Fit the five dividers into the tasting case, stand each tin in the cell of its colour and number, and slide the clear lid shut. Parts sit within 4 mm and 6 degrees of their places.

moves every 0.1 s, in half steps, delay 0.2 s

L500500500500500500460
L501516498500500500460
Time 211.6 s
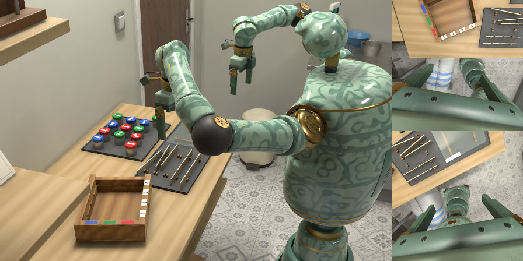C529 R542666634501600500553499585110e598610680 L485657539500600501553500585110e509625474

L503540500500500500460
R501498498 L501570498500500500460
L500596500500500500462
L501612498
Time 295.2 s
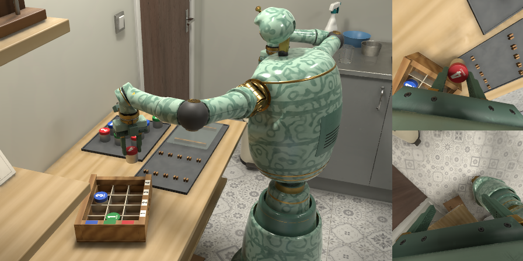C529 R591709765500600500572500430110e663664770 L444712595499600500594501533043e498651550

L514500408500604500500
L514502415500598500500
L513502435500576500500
L509500455500550500500
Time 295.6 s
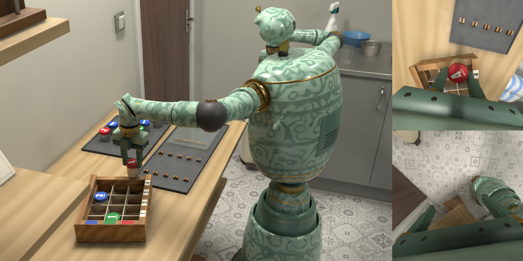C529 R591709765500600500572500430110e663664770 L446713575499600501590501456043e511647543

L504498480498526499500
L501498496
hold
hold
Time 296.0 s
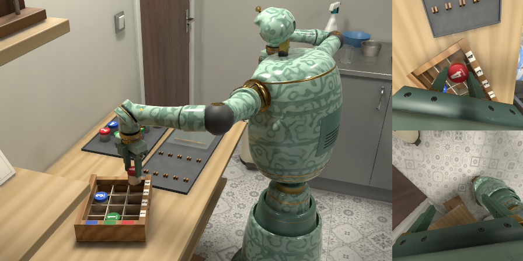C529 R591709765500600500572500430110e663664770 L448713567499600501571501429043e516648540

L502518501
L503538503499500502500
L502548501
L502548501
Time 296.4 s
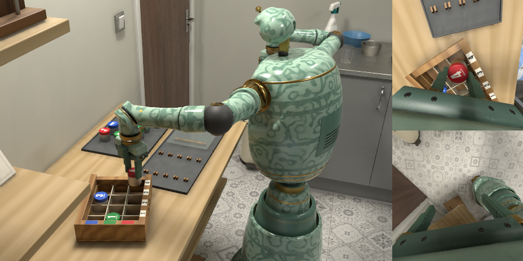C529 R591709765500600500572500430110e663664770 L448714567500600501571501429043e516649540

L500546500
L500542500
L501530498
L501516498500500500510e498510499
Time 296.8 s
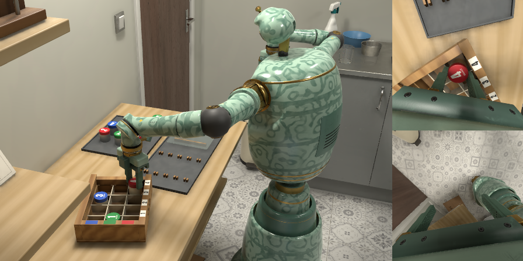C529 R591709765500600500572500430110e663664770 L448726567499600500571501429043e514651541

L500506500500498500505
L500500500
L502486501
L502470501
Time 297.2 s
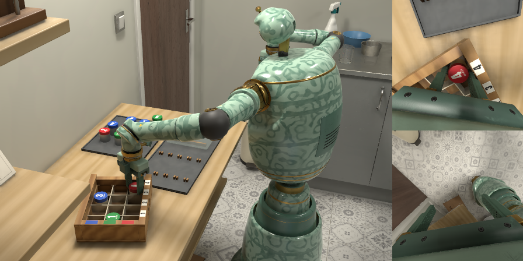C529 R591709765500600500572500430110e663664770 L448730567499600500571501430048e513653541

L501458498
L502454504500500500505
L502460533500492500500
L503468565500480500500
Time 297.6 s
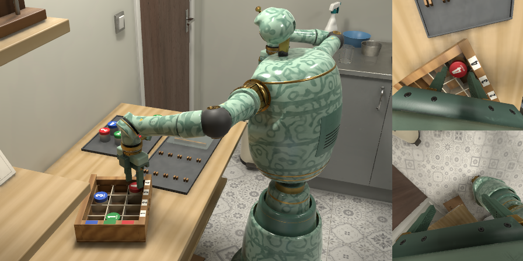C529 R591709765500600500572500430110e663664770 L448724567499600500571501430048e514651540

L506484593500472500500e467504514
L507498610500468500500e451516522
L508504619500464500500e441526527
L510504620500464500500
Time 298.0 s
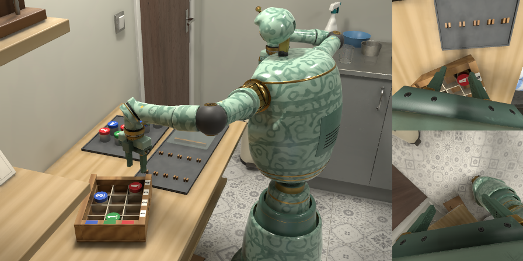C529 R591709765500600500572500430110e663664770 L449718583499600500582501442053e511650542

L508504619500464500500
L508506619500464500500
L508506619500464500500
L508504619502464501500
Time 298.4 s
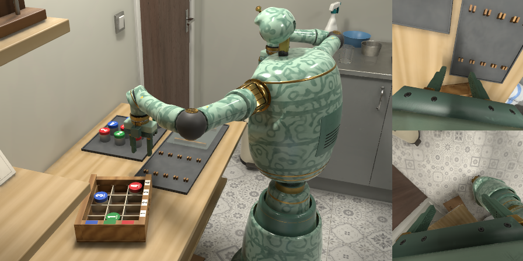C529 R591709765500600500572500430110e663663770 L452719610499600499594500466053e497658550

L508504619502464501500
L510504620500462500500e440554601
L508504621500462500500
L508504621502464501500
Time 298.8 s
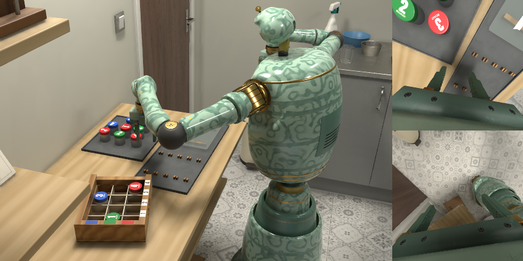C529 R591709765500600500572500430110e663664770 L454720636500600500600500493053e481677566

L511504618502464501500
L509504617502464501500
L509504617503464500500
L509504617503464500500
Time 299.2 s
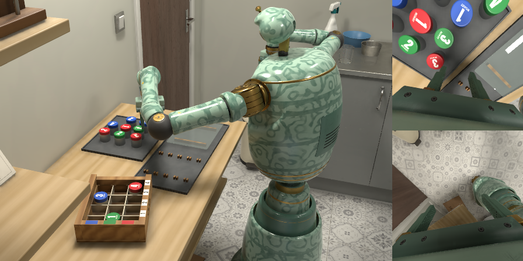C529 R591709765500600500572500430110e663663770 L456720663500600499598500521053e471682591

L509504614502464501500
L508504606502466501500e506504602
L506504580503474500500
L503504552503482500500
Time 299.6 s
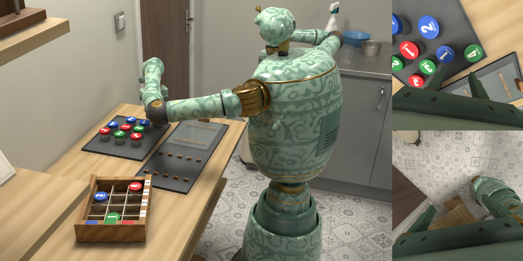C529 R591709765500600500572500430110e663663770 L458721688501600500589500546053e468682615

L502502525
hold
hold
hold
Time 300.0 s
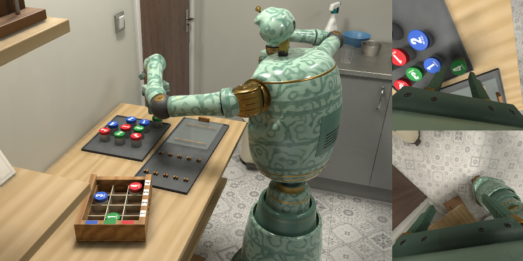C529 R591709765500600500572500430110e663664770 L459722699501600500583499555053e470682628

hold
L503516500
L504532501500498500500
L504538501
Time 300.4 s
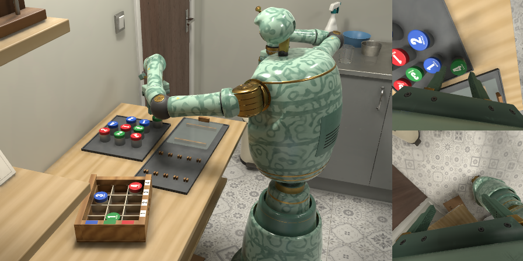C529 R591709765500600500572500430110e663664770 L459722699501600501583499555053e470682628

L503534500
L501524498
L501512498502500501460
L501504498502500501460
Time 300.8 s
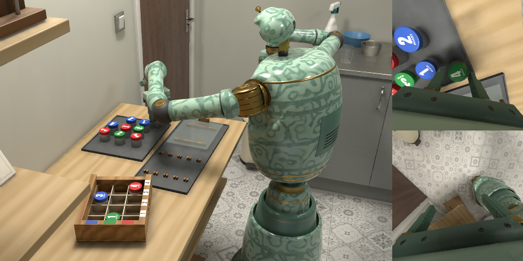C529 R591709765500600500572500430110e663664770 L460730699501600501583499556053e471687628

L498500499500500500460
L500498500500500500490
L500496500500500500490
L501484498500500500490
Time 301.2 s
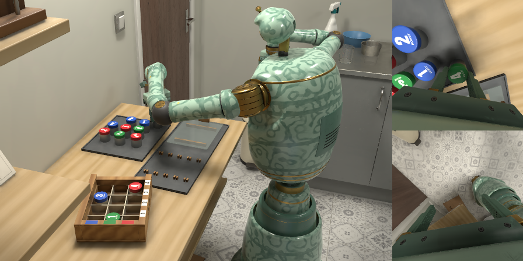C529 R591709765500600500572500430110e663664770 L460731699501600501583499556043e471688627

L501466498
L500442500
L499424494500502500500
L496426468500508500500
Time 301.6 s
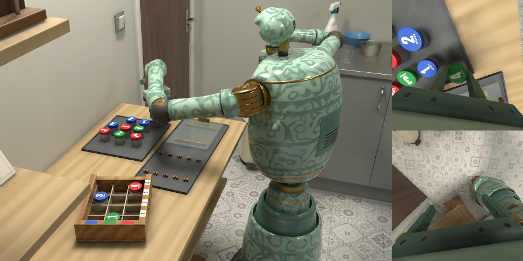C529 R591709765500600500572500430110e663664770 L460726699501600501583499556043e471686627

L490442437500516500500
L484470406498526499500e490494419
L480490387498532499500
L479500378498534499500
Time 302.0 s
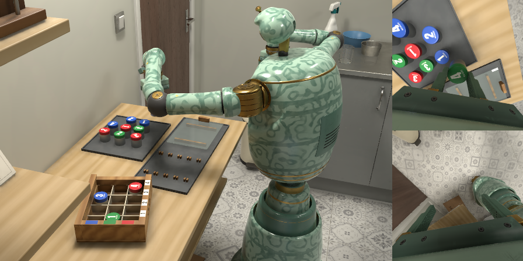C529 R591709765500600500572500430110e663664770 L459713692500600501586499550043e468676621

L480502377498534499500
L480502377498532499500
L480502377498532499500e528504398
L479502378497534500500e535502402
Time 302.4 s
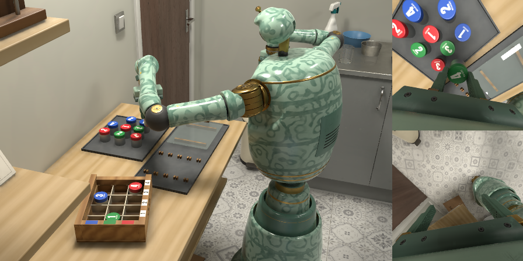C529 R591709765500600500572500430110e663664770 L453712663500600501597500525043e468678598

L479502378497534500500e541492404
L480500377498534499500
L480500377498534499500
L480500377497532500500
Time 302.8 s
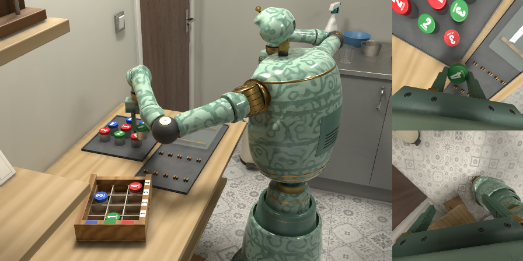C529 R591709765500600500572500430110e663664770 L449712640500600501600500503043e476677575

L482500378499532502500
L480498380500534500500
L480496380500534500500
L480498380500534500500
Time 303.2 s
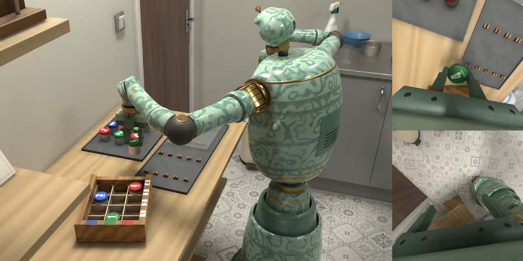C529 R591709765500600500572500430110e663664770 L443713610500600500597500475043e489667556

L481500382500534500500
L481500385500532500500e536482478
L483500392500530500500
L487500416499524502500
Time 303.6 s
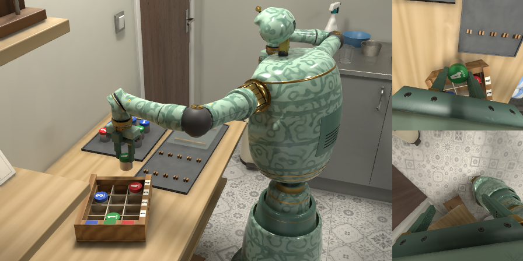C529 R591709765500600500572500430110e663664770 L438713584500600501587501451043e501654547

L492498444499518502500
L497498472
hold
hold
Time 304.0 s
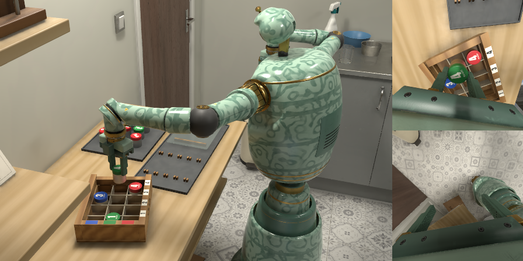C529 R591709765500600500572500430110e663664770 L435712567499600501578501438043e505653545

hold
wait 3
L500498503
hold
hold
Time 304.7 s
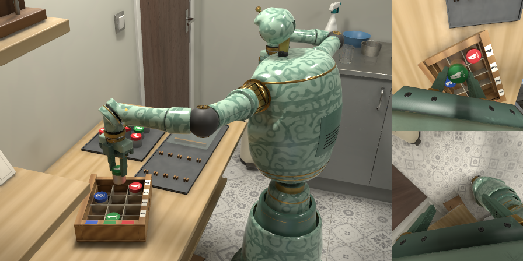C529 R591709765500600500572500430110e663664770 L435713567499600500578501438043e505653545

hold
L498520499
L497540497
L498548499
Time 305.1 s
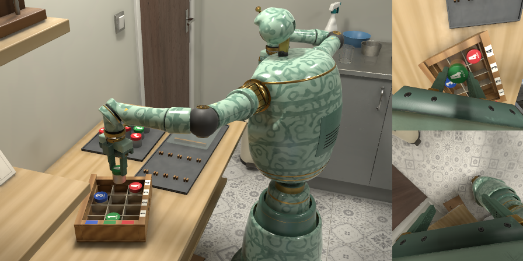C529 R591709765500600500572500430110e663664770 L435713567499600501578501438043e505653545

L501548498
L501548498
L500544500
L500530500
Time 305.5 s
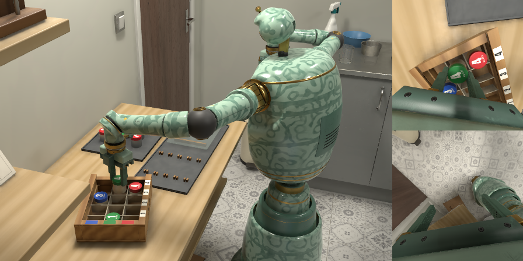C529 R591709765500600500572500430110e663664770 L435724567499600501578501438043e504655545

L501516498500500500510
L503506500500500500505
hold
hold
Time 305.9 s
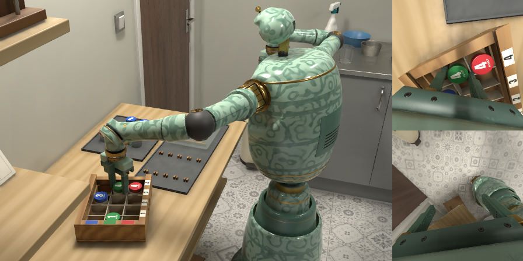C529 R591709765500600500572500430110e663664770 L435730567499600501578501438053e503656546

L500496500
L500484500
L500470500
L501460498
